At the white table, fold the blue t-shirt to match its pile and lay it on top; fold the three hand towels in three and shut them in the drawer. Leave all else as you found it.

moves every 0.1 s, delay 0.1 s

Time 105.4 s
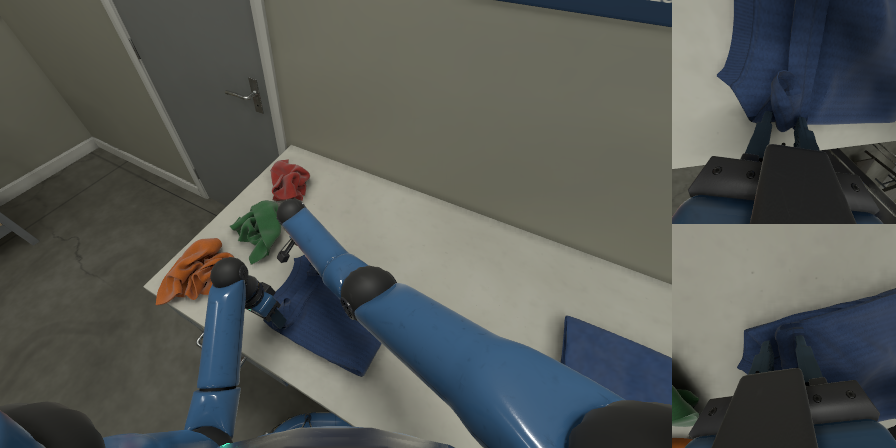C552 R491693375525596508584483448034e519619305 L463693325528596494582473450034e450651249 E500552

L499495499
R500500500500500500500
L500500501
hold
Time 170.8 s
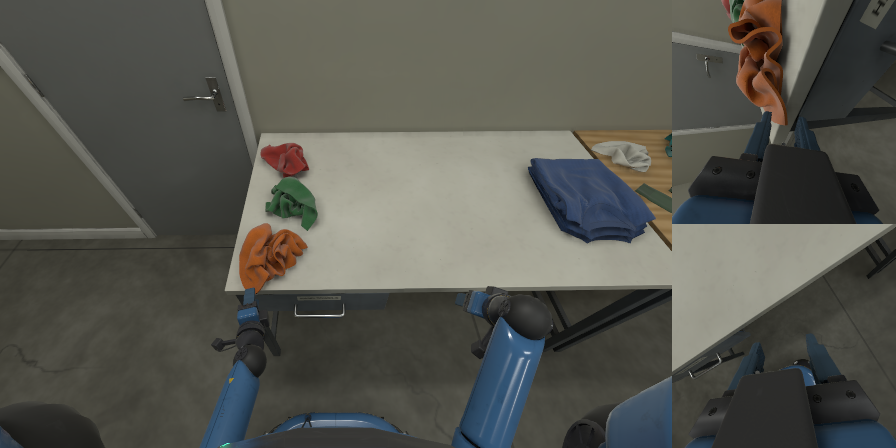C552 R588672327507588547593511466061e551650233 L440703348477540589510592461036e448648224 E500552

L498493507
L500490502
L500489500
L500489500
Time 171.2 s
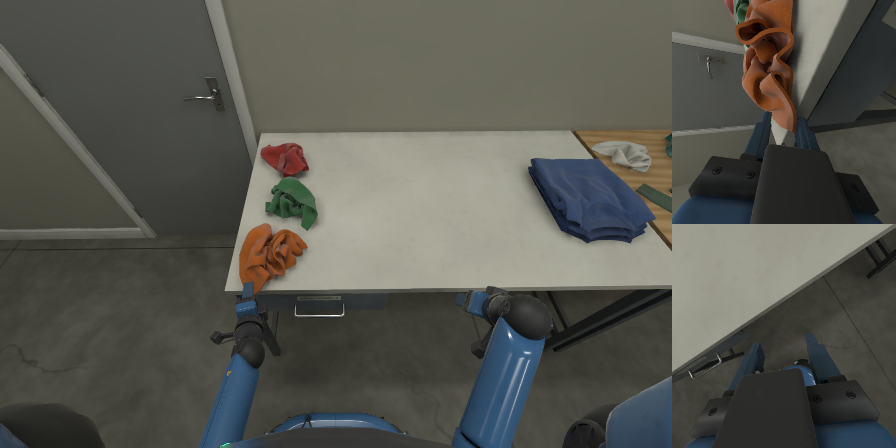C552 R588672327507588547593511466061e551650233 L440700351477540589510592461036e449648224 E500552

L500491501
L499495503500500500497
L498498506
L498500509
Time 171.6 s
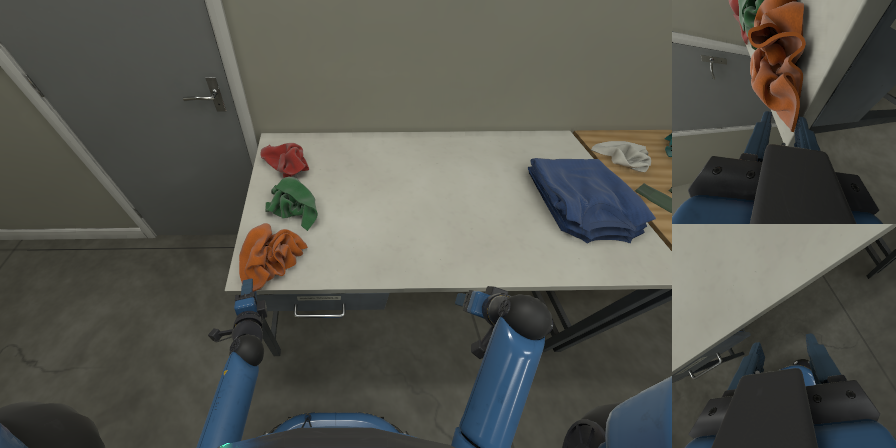C552 R588672327507588547593511466061e551650233 L439697352477540589510592461036e449648224 E500552

L498502510
L498502509500500500487
L499503505
L500504500500500500487
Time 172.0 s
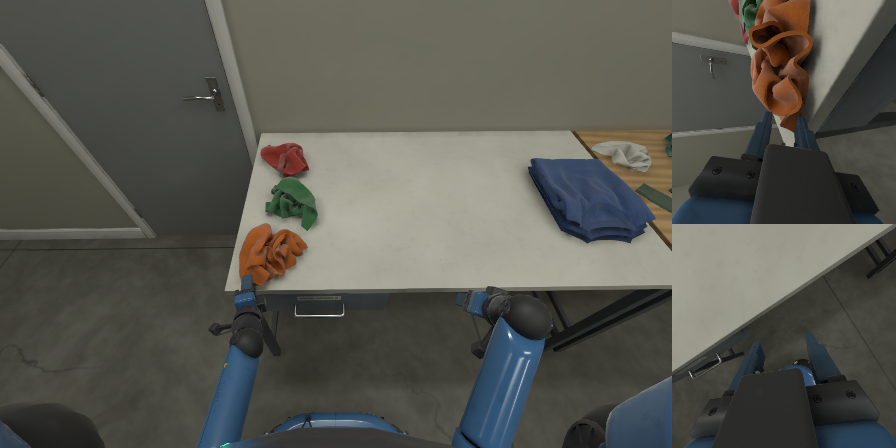C552 R588672327507588547593511466061e551650233 L439698356477540589510592461023e449649228 E500552

L500504499
L500504498500500500493
L501504498
L501504498500500500503
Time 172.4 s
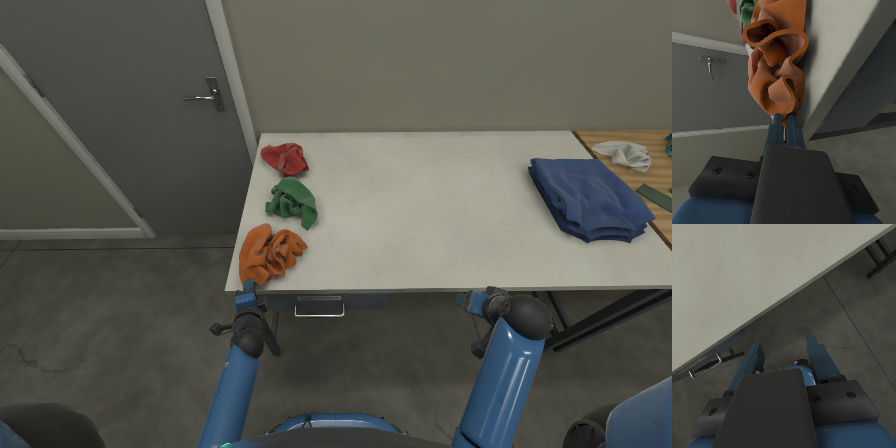C552 R588672327507588547593511466061e551650233 L439700355477540589510592461005e449649228 E500552

hold
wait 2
L500500500500500500495
hold
hold
